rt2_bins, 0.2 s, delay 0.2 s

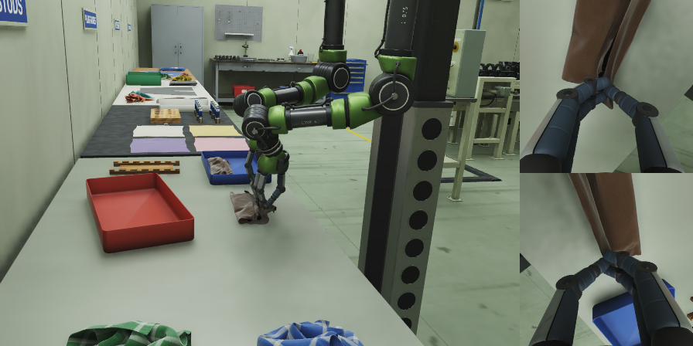R 337 -86 890, 16 -1 -99, 95 -26 16, 0, tips 0 -4 146, 12 5 147, -12 2 146. L 342 88 874, 11 -1 -99, -96 -25 -10, 0, tips 0 7 147, 12 -4 147, -12 -5 147. Base. Camera 637 1257 1316, -22 -93 -29, -98 21 4

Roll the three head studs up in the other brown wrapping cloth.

0 128 128 128 128 128 128 255 128 128 128 128 128 128 128 128 128 128 128 128 128 128 128 255 128 128 128 128 128 128 128 128 128 128 128 128
